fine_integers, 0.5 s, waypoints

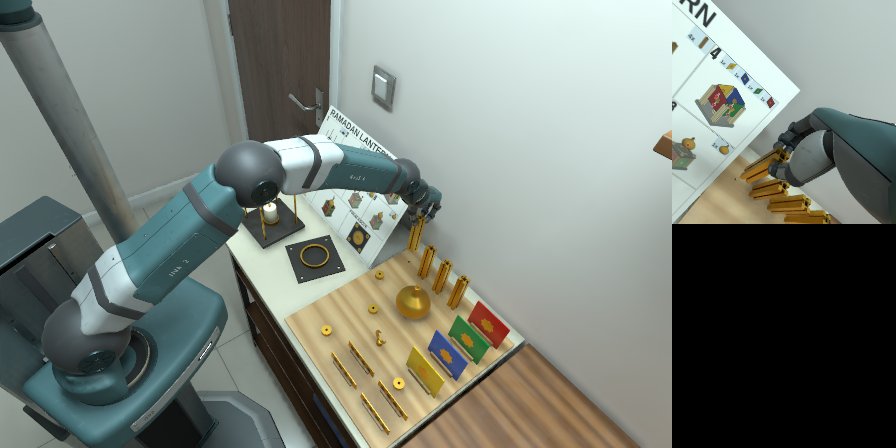R 364 663 188, 0 0 -100, 44 90 0, 17, tips 15 31 124, 24 63 126, 6 63 125. Base. Camera 516 -81 943, -32 60 -73, 87 50 3
36373,66297,18822,-7055,-30603,-57,1697,1544,3109,12383,2380,6292,12552,641,6321,12513,0,0,0

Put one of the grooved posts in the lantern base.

31342,63697,29297,-6307,-30776,8,230,1635,4506,11927,2267,5527,12337,605,5648,12262,16,0,3
